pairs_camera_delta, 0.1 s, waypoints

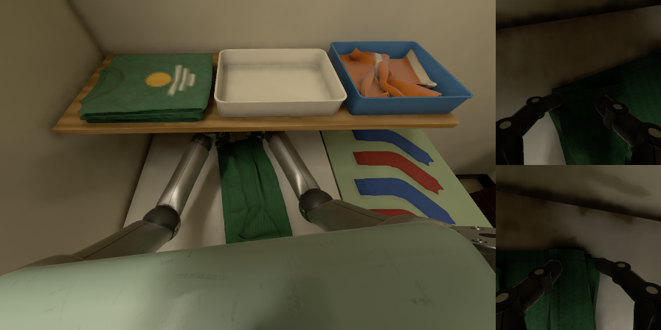R 44 -162 882, -8 6 99, 96 -26 10, 34, tips 0 -27 145, 23 102 130, 0 25 146, -23 103 129. L -118 -126 862, 4 6 100, 98 19 -5, 34, tips 0 27 145, 23 -103 129, 0 -25 146, -23 -102 129. Base. Head -6 59. Camera 1486, 0 -52 -86

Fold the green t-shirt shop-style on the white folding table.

R: position x=+0 y=+1 z=+1 rotation rx=+0.1 ry=+0.4 rz=+0.7 grip=+1 thumb thumb_x=+0 thumb_y=-2 thumb_z=+0 index index_x=+0 index_y=+0 index_z=+0 middle middle_x=+0 middle_y=+0 middle_z=+0 ring ring_x=+0 ring_y=+0 ring_z=+0 | L: position x=+0 y=+1 z=+2 rotation rx=+0.3 ry=-0.1 rz=-0.1 grip=+1 thumb thumb_x=+0 thumb_y=+0 thumb_z=+0 index index_x=+0 index_y=+0 index_z=+0 middle middle_x=+0 middle_y=+0 middle_z=+0 ring ring_x=+0 ring_y=+0 ring_z=+0 | base forward=+0 left=+0 turn_left=+0.0
